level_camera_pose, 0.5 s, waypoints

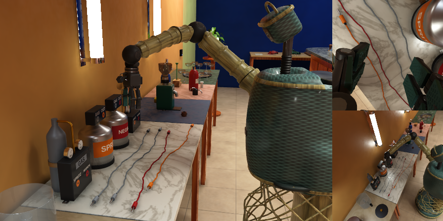R -164 397 1484, -3 100 -4, -54 2 84, 66. Base. Camera 722, 0 28 96, 100 0 0
R459599621497600496446502584066 B500500500

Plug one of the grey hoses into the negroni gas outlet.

R449632586496600492419502559050
